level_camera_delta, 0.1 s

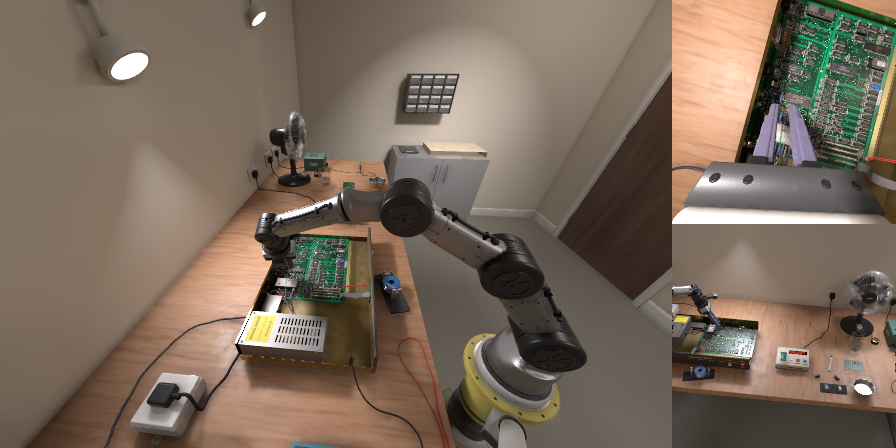R -153 498 510, -3 89 45, 100 -1 9, 16. Camera 576, 0 56 83, 100 0 0

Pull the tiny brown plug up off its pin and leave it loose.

R500504500500500500500
